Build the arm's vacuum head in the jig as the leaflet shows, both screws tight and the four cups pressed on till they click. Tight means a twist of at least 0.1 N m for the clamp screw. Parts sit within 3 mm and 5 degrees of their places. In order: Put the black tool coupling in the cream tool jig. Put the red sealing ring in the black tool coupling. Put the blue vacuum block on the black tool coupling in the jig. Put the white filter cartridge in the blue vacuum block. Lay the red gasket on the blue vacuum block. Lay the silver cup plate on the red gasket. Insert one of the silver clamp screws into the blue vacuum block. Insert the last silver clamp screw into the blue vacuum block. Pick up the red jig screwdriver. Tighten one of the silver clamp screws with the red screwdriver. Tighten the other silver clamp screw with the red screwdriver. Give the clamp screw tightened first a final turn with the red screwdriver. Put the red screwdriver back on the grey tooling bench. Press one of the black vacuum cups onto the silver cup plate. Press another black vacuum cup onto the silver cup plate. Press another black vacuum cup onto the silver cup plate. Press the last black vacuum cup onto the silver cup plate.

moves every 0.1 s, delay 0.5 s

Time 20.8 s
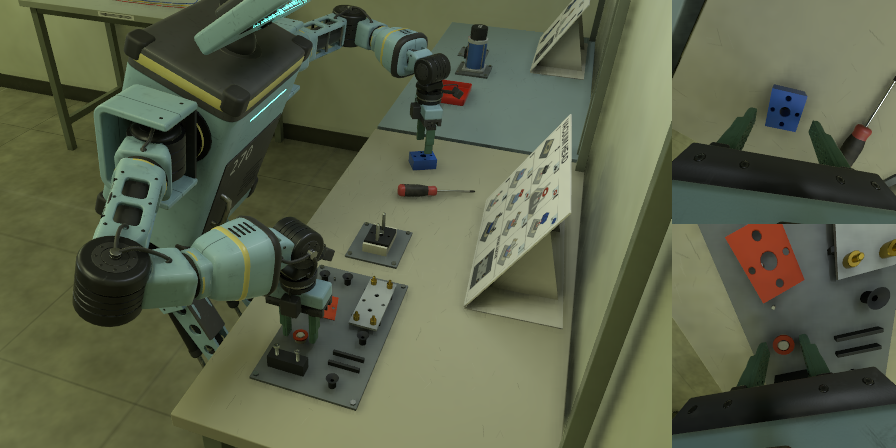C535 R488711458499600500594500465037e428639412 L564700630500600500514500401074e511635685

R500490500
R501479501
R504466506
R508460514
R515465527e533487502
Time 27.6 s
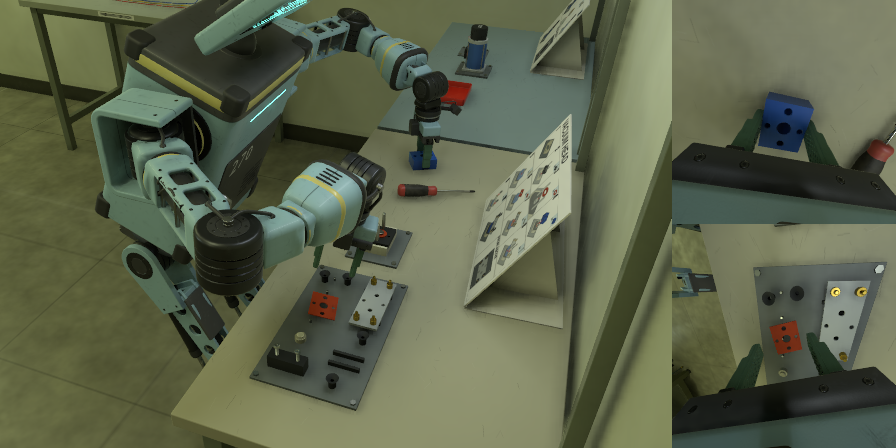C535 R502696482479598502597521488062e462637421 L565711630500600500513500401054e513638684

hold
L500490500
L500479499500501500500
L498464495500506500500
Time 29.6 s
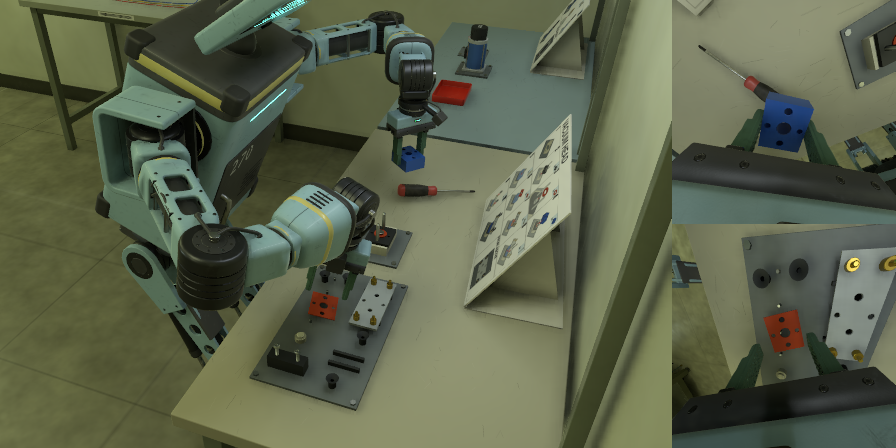C535 R500702479478597502597522488062e461639421 L547686580500600500406501465054e539632657

L480498450499521500500e509499446
L480501451500512500500e505500445
L482504455e501501450
L488512470
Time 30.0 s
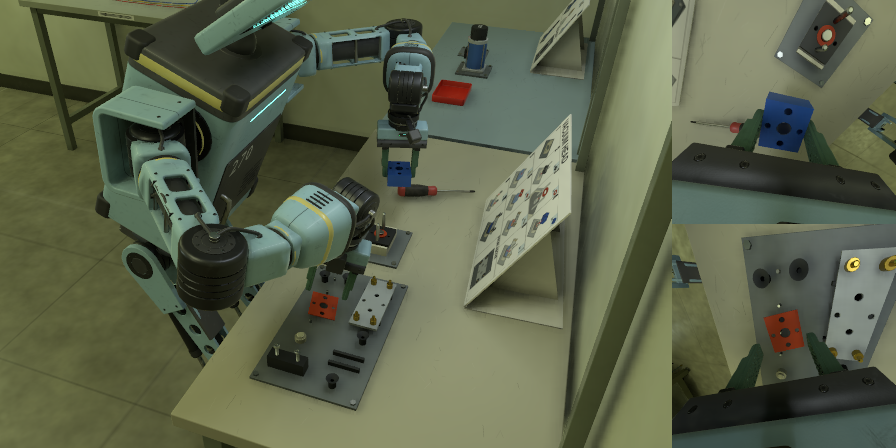C535 R500702479478598502597522488062e461639421 L539685560500600501401500515054e548631636

L494515486
L499510497
R500500500 L500503500
hold
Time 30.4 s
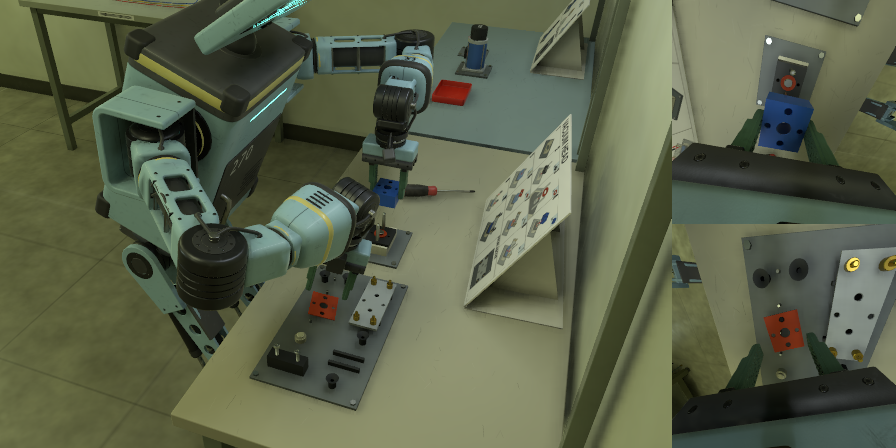C535 R500702479478598502597522488062e461639421 L531686539500600501406500535054e551631613

hold
R500500500
hold
hold
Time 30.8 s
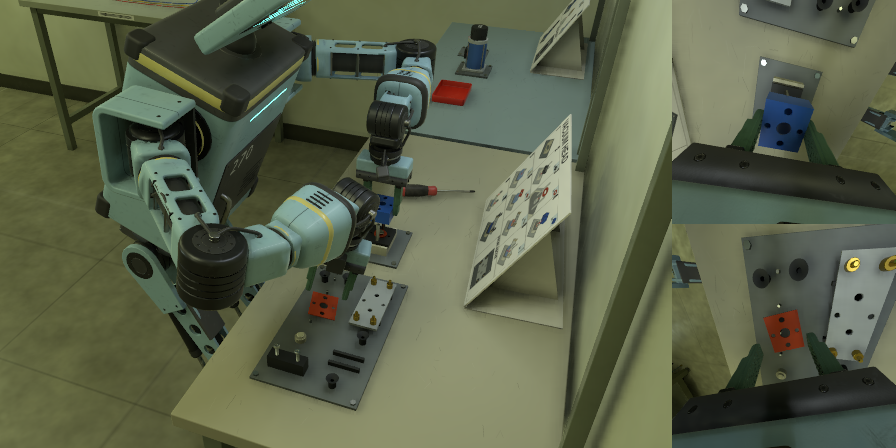C535 R500702479478598502597522488062e461639421 L530690535500600500406500534054e551634609

L500505500
L500512500
L500516501
L500516500
L500515500
L500514500
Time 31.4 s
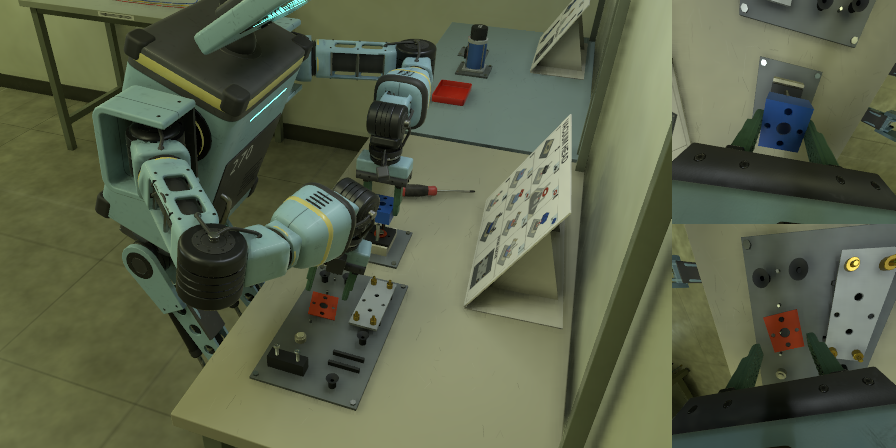C535 R500702479478598502597522488062e461639421 L530690535500600500406500534054e551634609

L500512500499500499500
L500509500
L500504501500500500500
hold
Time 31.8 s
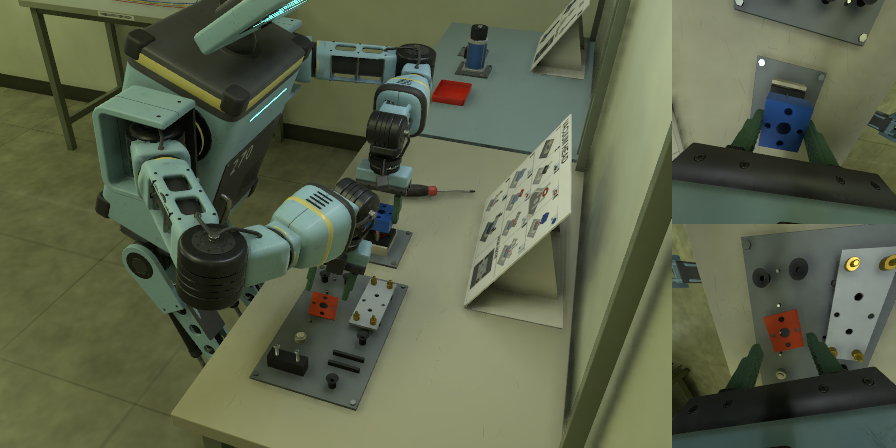C535 R500702479478598502597522488062e461639421 L530697535500600500406500534054e550638609

L500499500
hold
hold
hold
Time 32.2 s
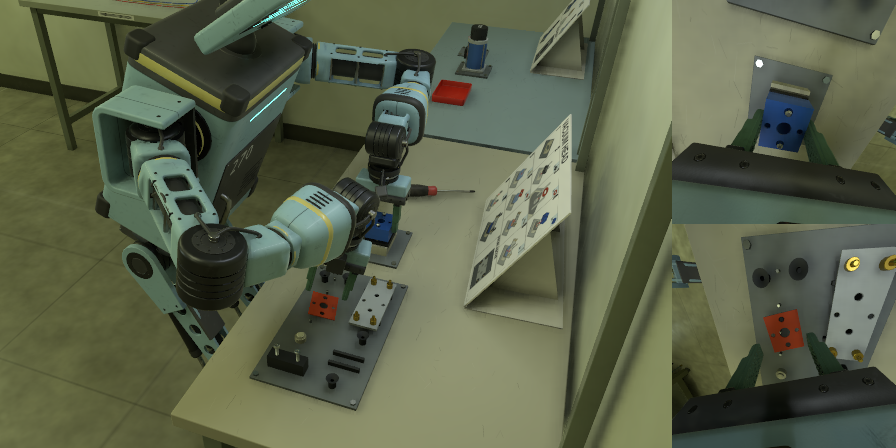C535 R500702479478598502597522488062e461639421 L530702535501600500406501534054e550641609

hold
L500500500500500500514
L500500500500500500512
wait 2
L500497500
L500491500
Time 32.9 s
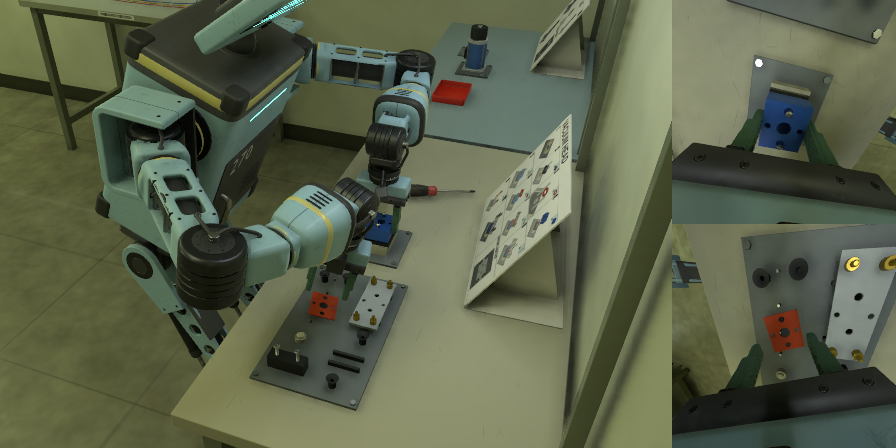C535 R500702479478598502597522488062e461639421 L530702535500600500406500534059e550641609

L500483500
L500476500e501484500
L508475507500499500500
L523481520499499500500
